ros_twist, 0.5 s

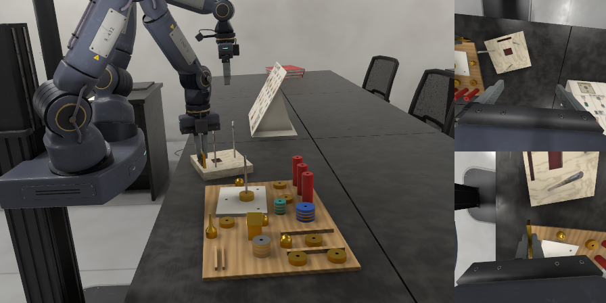R 364 -12 108, 1 0 -100, 97 24 0, 7. L 443 271 285, 0 0 -100, 0 100 0, 110. Base. Camera 481 -1149 483, -4 95 -31, 100 2 -6

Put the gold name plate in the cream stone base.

right_twist: {linear: {x: -0.035, y: 0.232, z: -0.023}, angular: {x: -0.01, y: 0.01, z: 0.10}}
right_gripper: {position: 0.005}
left_twist: {linear: {x: 0.000, y: 0.001, z: 0.000}, angular: {x: 0.00, y: 0.00, z: 0.00}}
left_gripper: {position: 0.110}
cmd_vel: {linear: {x: 0.000, y: 0.000}, angular: {z: 0.000}}
